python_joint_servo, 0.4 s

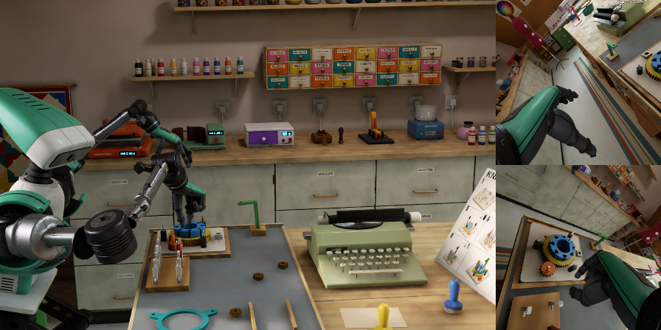R joints 110 37 -75 110 91 -70 16, 474 15 131, 1 -1 -100, 51 86 -1, 9, tips 15 29 125, 16 64 126, 6 43 74, -10 40 66, -21 39 60. L joints 113 99 -63 115 94 -88 17, 418 430 200, 0 -1 -100, -100 0 0, 96, tips 15 12 123, 21 -106 124, 4 -106 125, -13 -107 122, -28 -104 102. Torso joints 167. Base. Camera 527 -1713 701, 7 97 -23, 100 -8 -2
right.servo_j([1.913, 0.652, -1.315, 1.921, 1.586, -1.230, 0.277])
right.gripper.move(0.009)
right.move_thumb(0.015, 0.029, 0.125)
right.move_index(0.016, 0.064, 0.126)
right.move_middle(0.006, 0.043, 0.074)
right.move_ring(-0.010, 0.040, 0.066)
right.move_little(-0.021, 0.039, 0.060)
left.servo_j([1.970, 1.729, -1.100, 2.005, 1.646, -1.543, 0.298])
left.gripper.move(0.096)
left.move_thumb(0.015, 0.012, 0.123)
left.move_index(0.021, -0.106, 0.124)
left.move_middle(0.004, -0.106, 0.125)
left.move_ring(-0.013, -0.107, 0.122)
left.move_little(-0.028, -0.104, 0.102)
torso.move(0.167)
base.move(0.000, 0.000, 0.000)

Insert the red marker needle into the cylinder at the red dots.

right.servo_j([1.776, 0.840, -1.190, 1.872, 1.971, -1.354, -0.485])
right.move_index(0.015, 0.064, 0.126)
left.servo_j([1.968, 1.731, -1.103, 2.006, 1.644, -1.538, 0.296])
torso.move(0.168)
